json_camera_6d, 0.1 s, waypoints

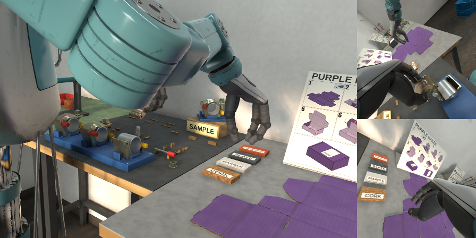R 135 37 630, -6 97 25, 96 -1 27, 17, tips 15 31 124, 21 63 126, 4 63 126. L -91 -42 823, -15 94 32, -83 -30 48, 40, tips 15 -19 124, 23 -74 125, 6 -73 125. Base. Camera 335, 6 -97 -25
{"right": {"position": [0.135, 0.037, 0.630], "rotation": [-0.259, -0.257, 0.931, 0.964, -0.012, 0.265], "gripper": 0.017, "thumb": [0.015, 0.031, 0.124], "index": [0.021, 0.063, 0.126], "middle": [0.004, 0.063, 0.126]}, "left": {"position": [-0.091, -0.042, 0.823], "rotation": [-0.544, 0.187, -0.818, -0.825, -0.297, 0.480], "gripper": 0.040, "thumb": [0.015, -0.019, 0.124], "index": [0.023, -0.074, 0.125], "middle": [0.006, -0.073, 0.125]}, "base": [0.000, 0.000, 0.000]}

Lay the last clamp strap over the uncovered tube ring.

{"right": {"position": [0.135, 0.036, 0.630], "rotation": [-0.257, -0.255, 0.932, 0.965, -0.010, 0.263], "gripper": 0.017, "thumb": [0.015, 0.031, 0.124], "index": [0.021, 0.063, 0.125], "middle": [0.004, 0.063, 0.126]}, "left": {"position": [-0.129, -0.017, 0.805], "rotation": [-0.545, 0.181, -0.819, -0.823, -0.301, 0.481], "gripper": 0.026, "thumb": [0.016, -0.034, 0.121], "index": [0.023, -0.066, 0.124], "middle": [0.006, -0.065, 0.123]}, "base": [0.001, 0.000, -0.001]}
